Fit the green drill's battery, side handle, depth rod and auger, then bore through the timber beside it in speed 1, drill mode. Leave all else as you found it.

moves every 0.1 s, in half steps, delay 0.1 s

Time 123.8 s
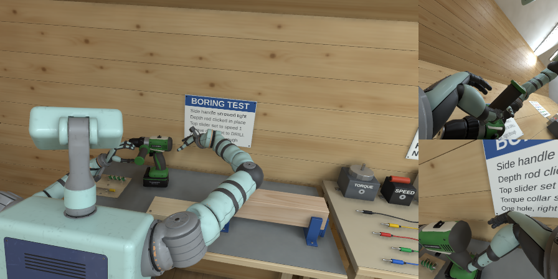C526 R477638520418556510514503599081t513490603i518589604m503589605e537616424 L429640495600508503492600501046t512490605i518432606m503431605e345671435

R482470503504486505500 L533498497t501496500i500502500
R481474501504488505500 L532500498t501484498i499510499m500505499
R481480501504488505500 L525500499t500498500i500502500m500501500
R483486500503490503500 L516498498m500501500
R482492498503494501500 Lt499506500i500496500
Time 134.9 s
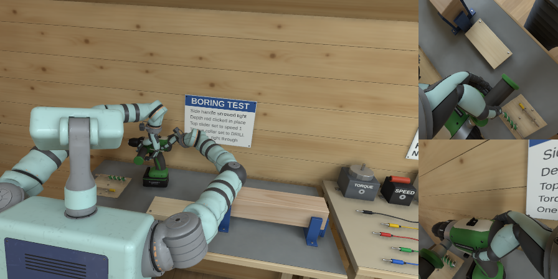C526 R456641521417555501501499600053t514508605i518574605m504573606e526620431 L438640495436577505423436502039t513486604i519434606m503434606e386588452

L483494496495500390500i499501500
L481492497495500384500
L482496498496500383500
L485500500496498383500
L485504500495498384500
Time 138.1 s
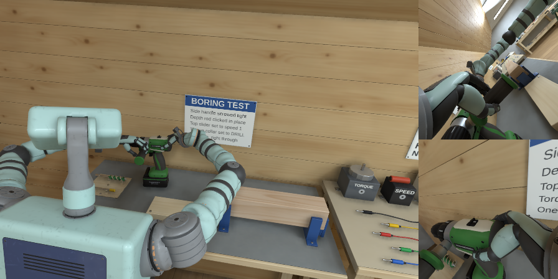C526 R456641521417555501501500600053t513508604i518574605m504573606e526620431 L437639495539592502408539504025t513478604i516441605m503441605e342614452

L515500500503498611500
L515504500503498611500
L513506501505500610500
L511508500504500597500
L508508499503500578500t502476491i501519494m500510497
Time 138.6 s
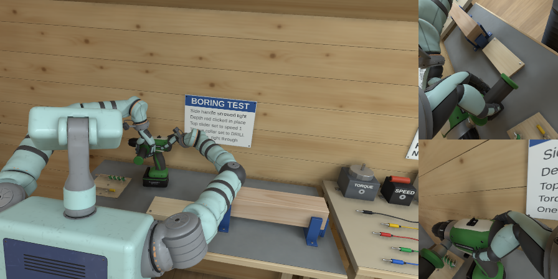C526 R456641521417555501501499600053t514508604i518574605m504573606e526620432 L437639495443582504418443502025t512478604i516441605m504441605e386588452

L506506498501500547500t501491498i501507499m500504499
L501504497501502519500t500501500i499500500m500499500
L499502498500502506500i499498500
L499500498500500504500t500501500i499498500m500498500
L499500498500500504500t500501500i499498500m500498500
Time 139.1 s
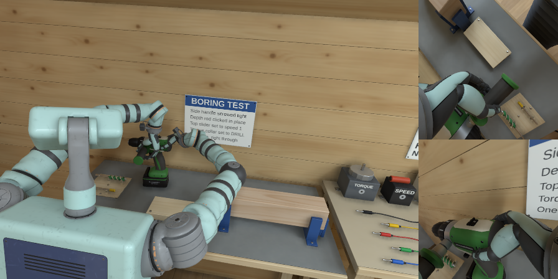C526 R456641521417555501501499600053t514508604i518574605m504573606e526620431 L438639495425566505434425502030t512481604i516439606m503439605e400589449

L499500498499502498500t500506500i500495500m500494500
L495498498498502468500t500506500i501495500m500496500
L490496497497500434500t500504500i502498500m500499500
L486494497497500406500t500501500
L482492498495500390500
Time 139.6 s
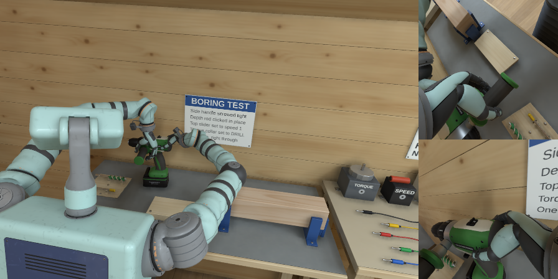C526 R456641521417555501501499600053t514508604i518574605m504573606e526620431 L438640495459591505409459503039t512487605i517435606m503435605e375590453

L482492498495500384500
L482496498495498384500
L484500498495498384500
L485506500495500384500
L487510501495500384500
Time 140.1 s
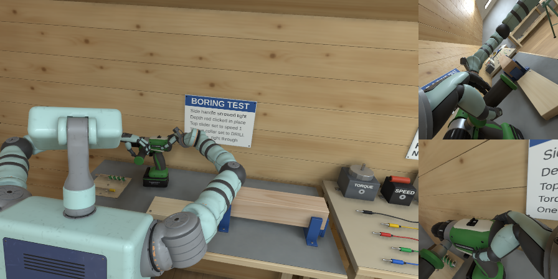C526 R456641521417555501501499600053t514508604i518574605m504573606e526620431 L437640494562579501421561504038t512486605i517435606m503436605e338627450

L488512503495498386500
L489512504495496396500
L493512503496496415500
L496510501497498449500
hold
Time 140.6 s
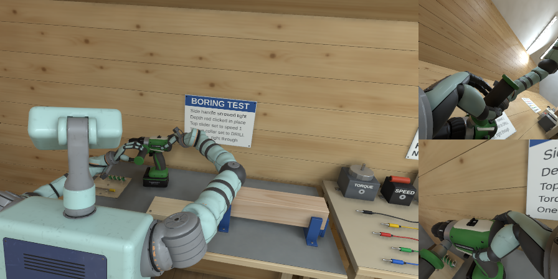C526 R456641521417555501501500600053t514507604i518573605m504573606e526620431 L436640495600510501490600500038t512486605i517435606m503436605e349669439

hold
L501498497499498498500
hold
hold
hold
L503498497t500497500i500504500m500503500
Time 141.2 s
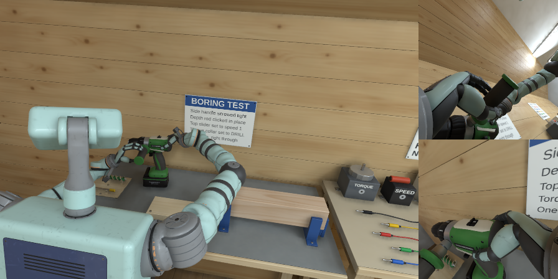C526 R456641521417555501501500600053t514507604i518573605m504573606e526620431 L436641495600508501492600500038t512486605i517435606m503436605e350670438

Lt500495500i500506500m500505500
Lt500495500i500506500m500505500
Lt500495500i500501500m500500499
Lt500496500m500499500
Lt500496500
Lt500499500i500504499m500501500
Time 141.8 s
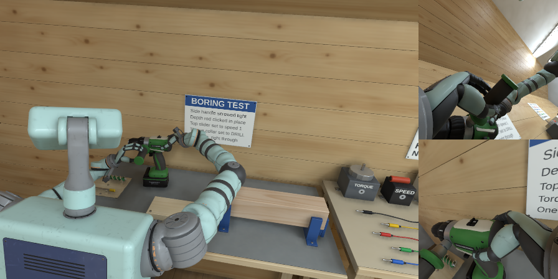C526 R456641521417555501501500600053t514507604i518573605m504573606e526620431 L436641495600508501492600500029t513480605i517438606m503437606e350670438

Lt502482495i500516496m500508498
Lt504466484i499527490m500514495
Lt506456474i499533485m501517493
L501498497501498502500
L500496500502498510500i500533485m501517493
L499494498502500521500
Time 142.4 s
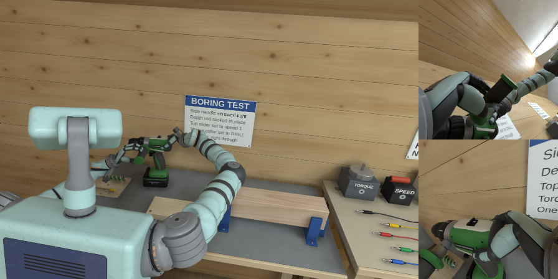C526 R456641521417555501501500600053t514507604i518573605m504573606e526620431 L436641495599511502489599500024t513477604i518440605m504439605e348669438

L501492497501502534500
L503490497501500545500
L505490496501500547500
L505490496501500547500
L503492497501500540500
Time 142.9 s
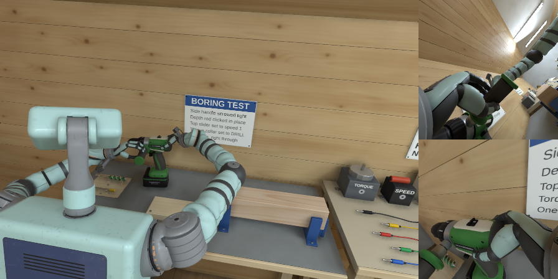C526 R456641521417555501501500600053t513507604i518573605m504573606e526620431 L436640495590543502456590501024t513477604i519440605m504439605e339655443

L503494497502500532500
L503496497502500521500
L501496497501502513500
hold
L501498497
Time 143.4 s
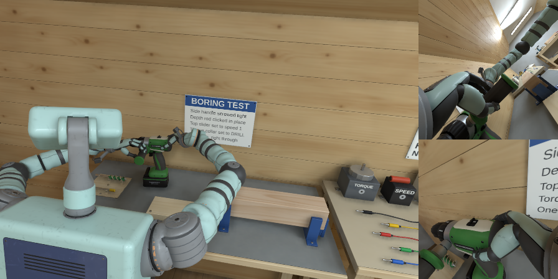C526 R456641521417555501501500600053t513507604i518573605m504573606e526620431 L436640495578562502438578501024t513477604i519440605m504439605e336639447

hold
hold
L503496497501500514500
L505494496502500532500
L509494496501502547500
L509494496501502558500e530400522
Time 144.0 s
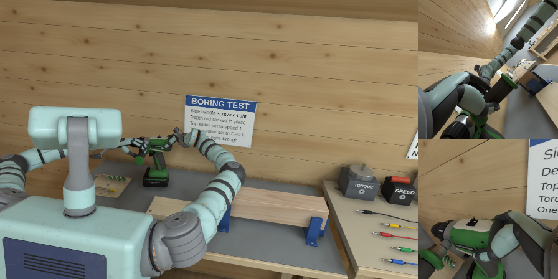C526 R456641521417555501501500600053t513507604i518573605m504573606e526620431 L437640495564577502423564501024t513477604i519440605m504440605e337626449

L509494496501500556500e535412518
L507496497501500547500
L504498499502500532500
L504498499502500516500
L501500497
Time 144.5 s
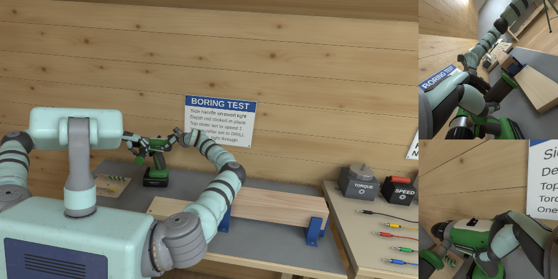C526 R456641521417555501501500600053t513508604i518573605m504573606e526620432 L437639495533594503406533501024t514477604i519440605m504440605e343610452

hold
L501500497501500502500
hold
hold
L503500497500502515500
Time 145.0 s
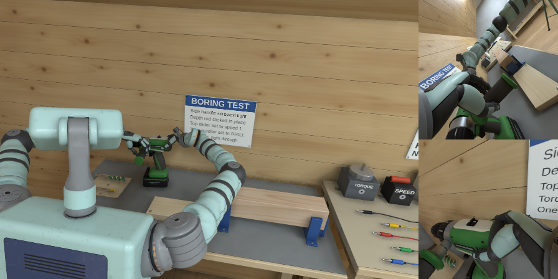C526 R456641521417555501501500600053t513507604i518573605m504573606e526620431 L437639495532595503405532501024t514477604i519440605m504440605e343610451

L506500498499502530500
L509500496500500548500
L512500497502500559500
L510502498503500557500
L507502497501500545500
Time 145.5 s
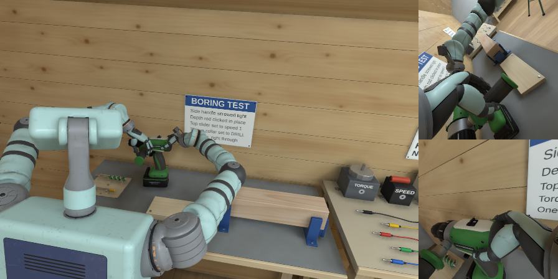C526 R456641521417555501501500600053t513508604i518573605m504573606e526620432 L437639495490599504400490501024t514477604i519440605m504440605e359595453

L504502499501500530500
L501502497500502517500
hold
hold
L501504497501500514500
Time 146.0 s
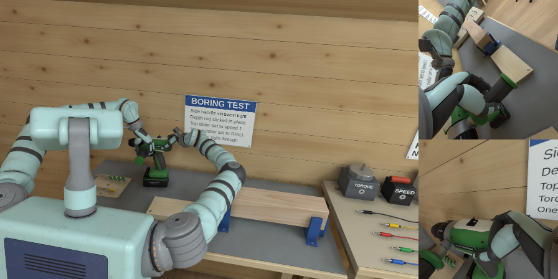C526 R456641521417555501501500600053t513508604i518573605m504573606e526620432 L438639495476597504403476501024t514477604i519440605m504440605e367592453

L504504499502500532500
L507506497500502548500
L507508497500502558500
L506508498503500555500
L503506497503500544500
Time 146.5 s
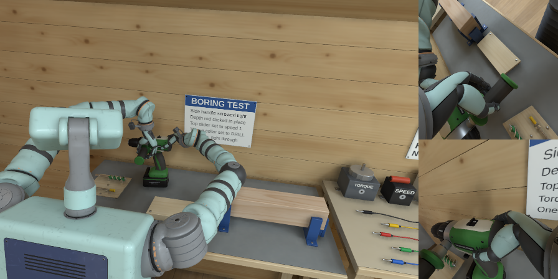C526 R456641521417555501500500600053t513508604i518573605m504573606e526620432 L438639495438579504421438501025t514478604i519441605m504441604e390587451

L501504497500500528500
L499502498500502515500t506456473m500514495
L497502497501502508500
L497500497
L497500497
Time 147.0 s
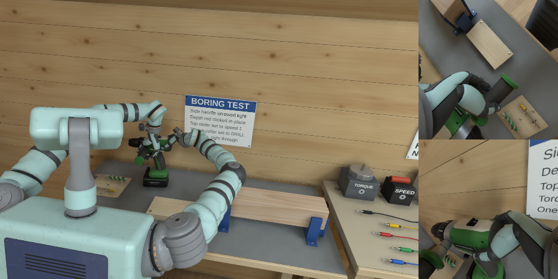C526 R456641521417555501501500600053t513508604i518573605m504573606e526620432 L438639495429570505430428501025t514479604i519442605m504441603e398588449

L497500497499500503500
hold
hold
L497500497500500500500t503463483i498524491m500510498
L497500497499500498500t501486496i499509498m500504499
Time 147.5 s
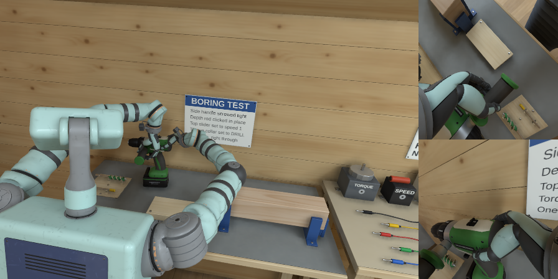C526 R456641521417555501501500600053t513508604i518573605m504573606e526620431 L438639495429570505430429501025t514479604i519442605m504441603e397588449

L497500497499500498500t500501500i500499500m500499500
L497500497499500498500t500501500
L495500498500500496500t500501500i501498500m500498500
L495498498499500492500t500501499i500498500m500498500
L495498498499500477500t500505499i500495500m500494500
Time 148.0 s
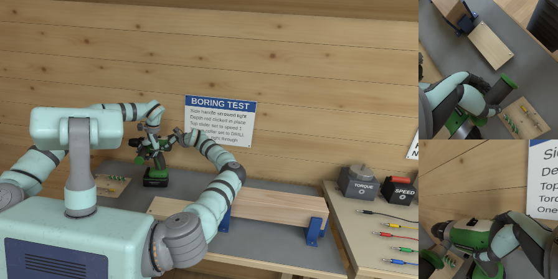C526 R456641521417555501501500600053t513508604i518573605m504573606e526620431 L438640495432573505427432501031t514482604i519439605m504439604e394587450

L493496499498500458500t500506500i499494500m500492501
L491494499499500449500t500504500i499497500m500495501
Ri500477497m499488498 L491494499500500451500t499501500i499500500m500499501
L495494498499500470500m500502501
Lm500503500
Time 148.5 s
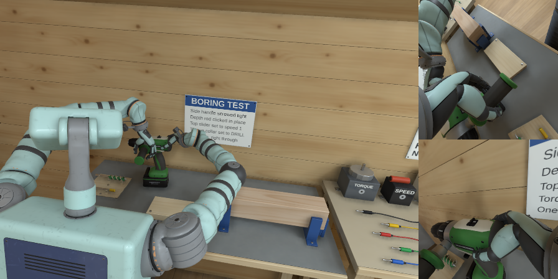C526 R456641521417555501501500600053t513508604i519573605m503573606e526620431 L437640495464593504407464502040t513487604i518435605m504433605e373590453

L502498499499500498500m500502500
hold
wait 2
Lt500498500i500502500m500502500
Lt500495500i500505500m500504500
Lm500504500
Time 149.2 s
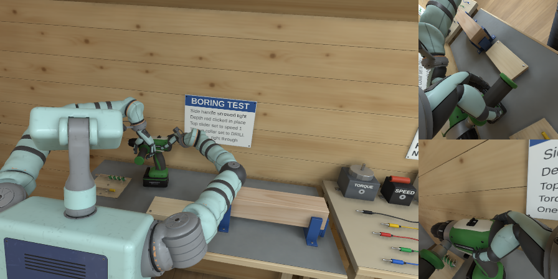C526 R456641521417555501501500600053t513508604i519573605m503573606e526620431 L438640495465594504406465502035t513485604i518437605m504437605e372590453

Li500505500m500504500
Lt500497500i500499500m500504500
Lt500497500i500499500m500499500
Lt500497500m500499500
Lt500493499i500506499m500503499
Lt502475492i499518495m500510497
Lt505461481i499528489m500516495
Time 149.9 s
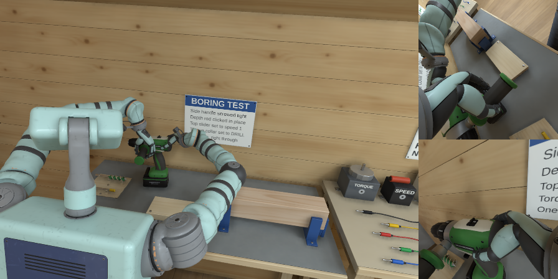C526 R456641521417555501501500600053t513508604i519573606m503573606e526620431 L438640495465594504406465502027t513480604i518440605m504439605e372590453

L499498498501500504500t506458476i499530487m500517494
L504498499500500522500t506457475i499531486m500518493
L506498498501500540500
L507500497502500542500
L506498498501500536500t506457474m501516494
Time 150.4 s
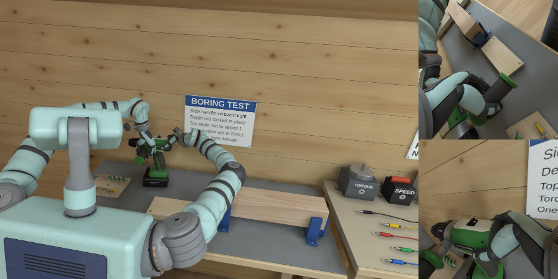C526 R456641521417555501501500600053t513508604i519573606m503573606e526620431 L438640495451587504413451502024t513478604i518442605m503442604e381588452

L501498497501500523500
L499498498501500514500t506455473i498529487
Rt501536491i498477497m501488498
hold
hold
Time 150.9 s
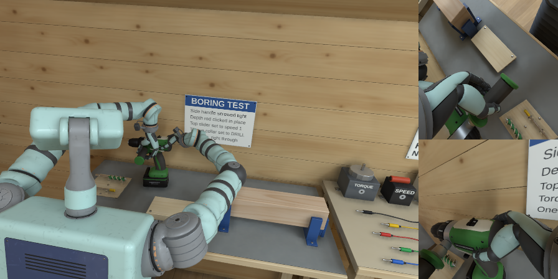C526 R456641521417555501501500600053t514508604i519573605m504573606e526620431 L438640495436577505423436502024t513480605i518443605m503443604e391587450

L499496496501498502500t502473490i499515495m500507498
L499496496500498500500t500499500i500501500m500501500
L499496496499498498500t500501500i500499500m500499500
L497496497499500498500t500501500i500499500m500499500
L497498497501500497500t500501500i500498500m500498500
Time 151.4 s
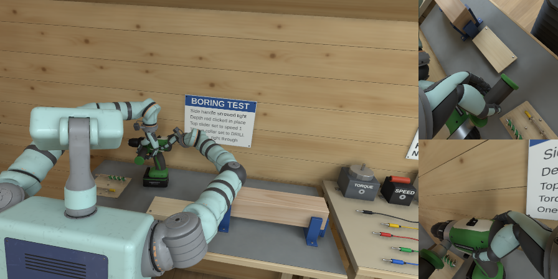C526 R456641521417555501500500600053t514507604i519573605m504573606e526620431 L438640495438578504422438501028t513482605i518441605m503441604e390587451

L497498497501500491500t500502500i500498500m500498500
L493496499499500466500t500509499i500492500m500492500
L488496498497500434500t500506499
L484496498498500408500t500502500i500496501m500496501
L482496498498500393500i500501500m500500501
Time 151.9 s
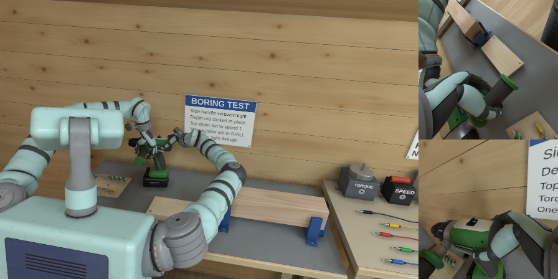C526 R456641521417555501500500600053t514507604i519573605m504573606e526620431 L438640494469595504405469501042t513489604i518433605m503433604e365593454

L482496498497500385500t500498500m500502501
L482498498496500387500
L485502500497498400500
L488506503497498417500
L493504503500498451500
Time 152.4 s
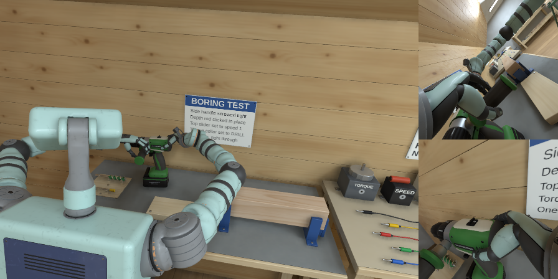C526 R456641521417555501501500600053t514507604i519573605m504573606e526620431 L437640494562579502421562501039t513486604i518435605m503435605e336630448

hold
hold
hold
hold
Lt500498500i500502500m500503500
Lt500496500i500504500m500505500
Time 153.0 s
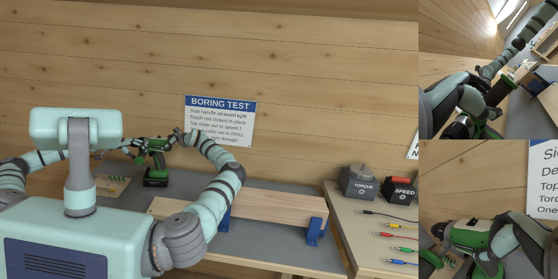C526 R456641521417555501500500600053t514507604i519573605m504573606e526620431 L437640495572569503431572501038t513486604i518436605m503436606e335635447

Lt500496500m500506500
Lt500496500i500504500m500503500
Lt500496500i500499500m500500499
Lt500496500
Lt500496500
Lt500496500
Lt500493498i500505499m500503499
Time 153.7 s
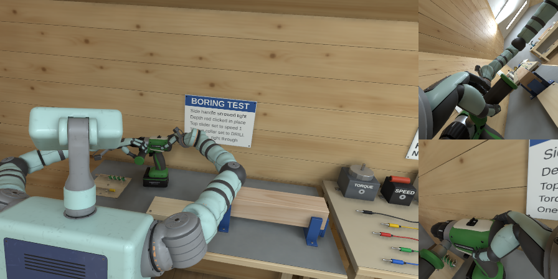C526 R456641521417555501500500600053t514507604i519573605m504573606e526620431 L437640495572569503431572501027t513478604i518438605m503438605e335635447

Lt502475491i499517496m501509497
Lt505461479i499527491m501516495
Lt506457474i499530488m501517494
Li499530488m500517494
L501496497499500509500m500517494
L502494499499500520500
L504494499501500530500
L506494498500500539500
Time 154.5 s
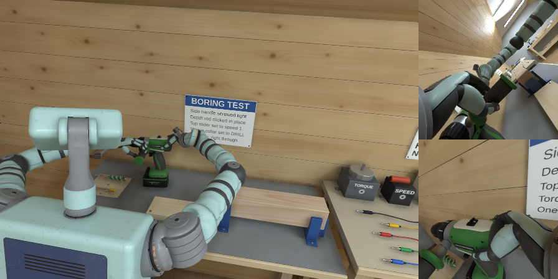C526 R456641521417555501501500600053t514507604i519573605m504573606e526620431 L437640494566575503425566501025t513477604i516440604m503440604e336627449

L506494500500500543500t507456472
L504492499500498543500
L502492499500498539500
L501492497502500532500i501527489m501514496
L499492498500500522500
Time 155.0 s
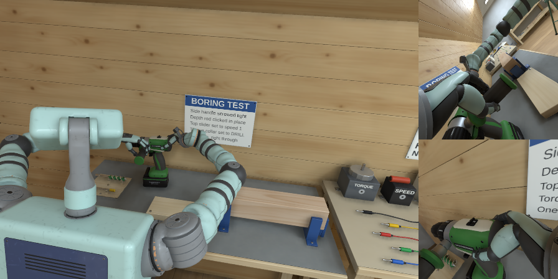C526 R456641521417555501501500600053t514507604i519573605m504573606e526620431 L437640495539592503408539501024t513478605i516442604m503441603e342613451

L499496498499500513500
hold
hold
L499496496500500504500t503462481i499520493m500510497
L499494498t500486496i499507498m500504499
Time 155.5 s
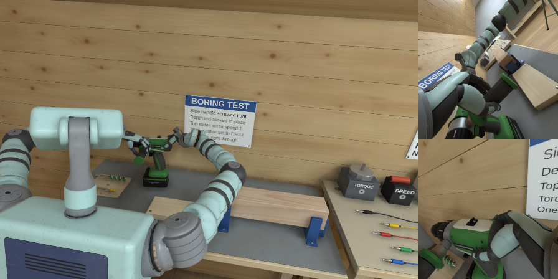C526 R456641521417555501501500600053t514507604i519573605m504573606e526620431 L437639495530595503405530501024t514478605i518442604m504441603e344609452

L499494498500502504500t500501500i500499500m500499500
Lt500501500i500499500
Lt500501499i501499500m500498500
Lt500501499i500498500m500498500
Lt500505499i500494500m500494500
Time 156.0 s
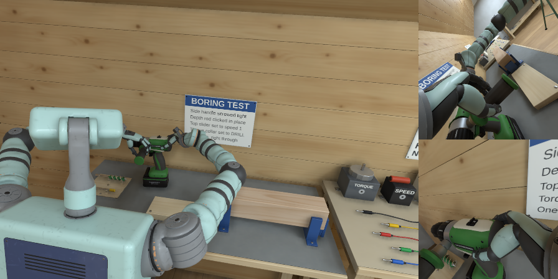C526 R456641521417555501501500600053t514507604i519573605m504573606e526620431 L437639495528596503404528501030t514481605i518439604m504438604e345608452

Lt500510500i500490501m500492501
Lt499506500i500493501
Li499498500m500498501
Lt499499500i499502500m500502501
L497494497501500497500i500504500m500503500
L481470497500500478500
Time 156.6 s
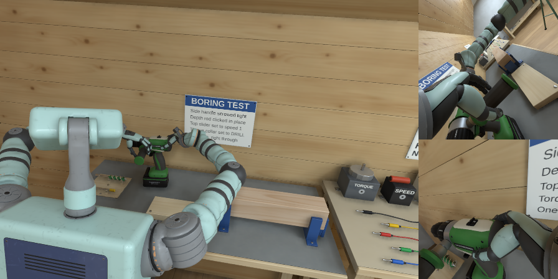C526 R456641521417555501501500600053t514507604i519573605m504573606e526620431 L437639495528596503404528501043t513488604i518432605m504432605e344608452

L462448496499498460500i500502500
L436464491499484455500
L419492485498468458500
L415516482493454466500
L420532482488444475500
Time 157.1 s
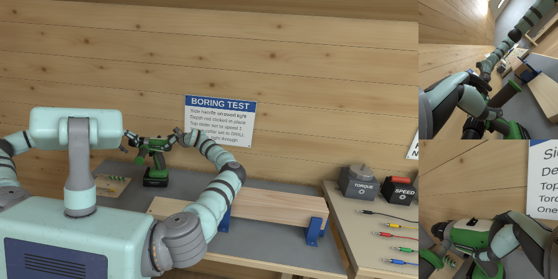C526 R456641521417555501501500600053t514507604i519573605m504573606e526620431 L422632493558581511420559486041t513487604i518434605m504434605e321617436

L432540486485442484500
L445542487484444491500
L462534491486454497500
L473524498489464500500e507432484
L477524501488468503500
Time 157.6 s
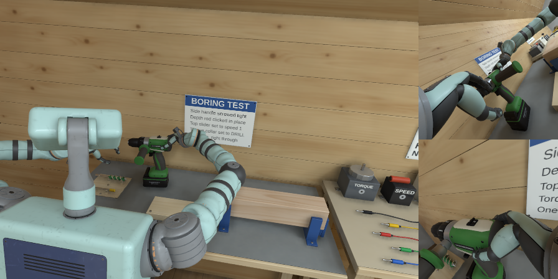C526 R456641521417555501501500600053t514507604i519573605m504573606e526620431 L407642490557577530446562444041t513487604i518434605m504434605e313603422

L478530500487468505500
L480544504481460512500
L480562510474452521500
L487572516470452533500e558470559
L498576518469458542500t500499500i500501500m500501500e575476576
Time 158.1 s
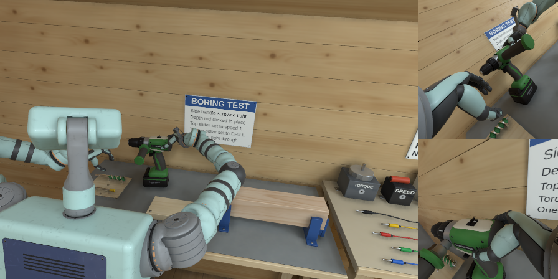C526 R456641521417555501501500600053t514507604i519573605m504573606e526620431 L401654492540585534464548420041t513487604i518434605m504434605e318595425

L506574519467466547500t500495500i500503500e595474581
L510566520467472547500t500499500i500501500e606482578
L514550518473478545500t500496500i500502500e608488567
L516538517475484540500t502479495i500513497m500507499e597498554
L513528510482490524500t500498500i500502500m500503500e559510535
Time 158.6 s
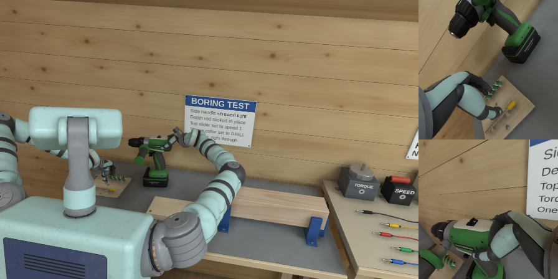C526 R456641521417555501501500600053t514507604i519573605m504573606e526620431 L399673497492599512480511403037t513485604i518436605m504435605e341589444

L507522501493494509500t501488497i500508498m500505499
L502514499499498503500t499509502i500495502m500499501
L502506499i500496501
L502502499
hold
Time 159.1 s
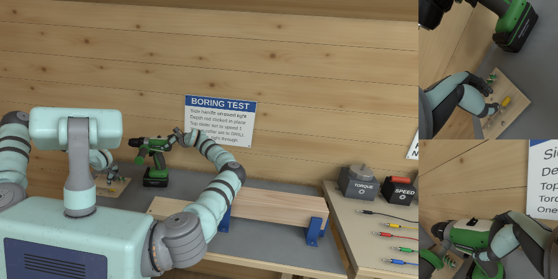C526 R456641521417555501501500600053t514507604i519573605m504573606e526620431 L400679498480598503484500401029t513480604i518440605m504438605e350592449

hold
L497510499
L496526500t500499500i500501500m500501500
L496536501499502503500
L498540501t500496500i500502500m500503500
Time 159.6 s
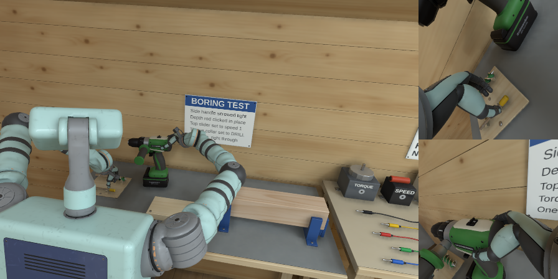C526 R456641521417555501501500600053t514507604i519573605m504573606e526620431 L400683499480598503484500401031t513482605i518439605m504438605e351595450

L499534498t500495500i500505500m500505500
L499524498t500498500i500502500m499502500
L499512498t500495499i500503500m500501500
Lt500499500m500502500
Lt500497499i500502499m500502499
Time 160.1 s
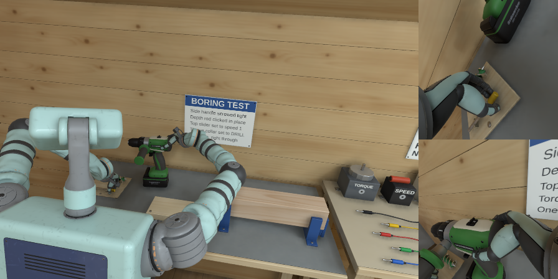C526 R456641521417555501501500600053t514507604i519573605m504573606e526620431 L399690499479598503484500401022t513477604i518443605m504442605e351599452

Lt501493498i500505499m500503499
Lt501490497i500507498m500503499
Lt501491498
Li500504499m500502499
Lt500495499i500504499m500502500
